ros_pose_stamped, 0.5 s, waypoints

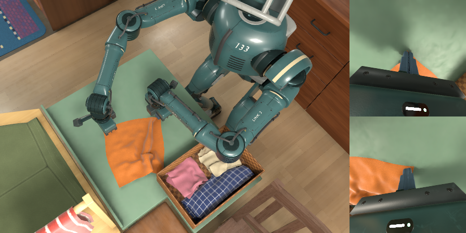R 601 -83 16, 1 0 -100, -1 -100 0, 0. L 407 -12 17, -1 -1 -100, -1 100 -1, 1. Base. Camera 734 437 1212, -28 -31 -91, -79 61 4
right_pose: {position: {x: 0.6012, y: -0.0833, z: 0.0162}, orientation: {x: 1.000, y: -0.003, z: 0.003, w: 0.001}}
right_gripper: {position: 0.0000}
left_pose: {position: {x: 0.4070, y: -0.0116, z: 0.0167}, orientation: {x: 0.003, y: -1.000, z: 0.004, w: 0.006}}
left_gripper: {position: 0.0006}
base: {forward: 0.0000, left: 0.0000, turn_left: 0.000}

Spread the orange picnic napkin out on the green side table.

right_pose: {position: {x: 0.6013, y: -0.0831, z: 0.0093}, orientation: {x: 1.000, y: -0.003, z: 0.003, w: 0.001}}
left_pose: {position: {x: 0.4055, y: -0.0118, z: 0.0095}, orientation: {x: 0.003, y: -1.000, z: 0.004, w: 0.006}}
left_gripper: {position: 0.0000}
